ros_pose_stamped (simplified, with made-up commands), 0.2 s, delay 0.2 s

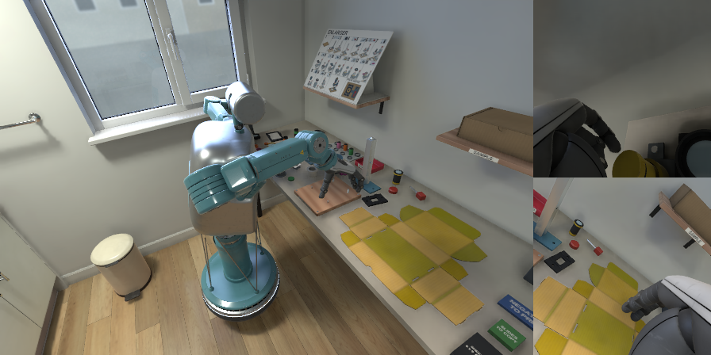R 382 -385 1042, 0 0 -100, 100 0 0, 96, tips 15 -12 123, 21 106 124, 4 106 125. L 248 650 814, 0 0 -100, 76 -65 0, 23, tips 17 -20 107, 17 -72 108, 6 -44 66. Base. Camera 49 -941 1541, 15 81 -57, 97 -25 -9
right_pose: {position: {x: 0.3817, y: -0.3849, z: 1.0420}, orientation: {x: -0.707, y: -0.707, z: 0.000, w: 0.000}}
right_gripper: {position: 0.0960}
right_thumb: {thumb_x: 0.0150, thumb_y: -0.0120, thumb_z: 0.1231}
right_index: {index_x: 0.0212, index_y: 0.1056, index_z: 0.1243}
right_middle: {middle_x: 0.0041, middle_y: 0.1063, middle_z: 0.1253}
left_pose: {position: {x: 0.2478, y: 0.6500, z: 0.8136}, orientation: {x: -0.908, y: -0.419, z: 0.000, w: 0.002}}
left_gripper: {position: 0.0233}
left_thumb: {thumb_x: 0.0167, thumb_y: -0.0197, thumb_z: 0.1069}
left_index: {index_x: 0.0168, index_y: -0.0723, index_z: 0.1081}
left_middle: {middle_x: 0.0061, middle_y: -0.0437, middle_z: 0.0663}
base: {forward: 0.0000, left: 0.0000, turn_left: 0.000}

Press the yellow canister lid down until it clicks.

left_pose: {position: {x: 0.2489, y: 0.6500, z: 0.8197}, orientation: {x: -0.908, y: -0.419, z: 0.000, w: 0.001}}
left_gripper: {position: 0.0152}
left_thumb: {thumb_x: 0.0167, thumb_y: -0.0260, thumb_z: 0.1059}
left_index: {index_x: 0.0168, index_y: -0.0688, index_z: 0.1076}
left_middle: {middle_x: 0.0061, middle_y: -0.0436, middle_z: 0.0741}
base: {forward: 0.0001, left: -0.0002, turn_left: 0.000}
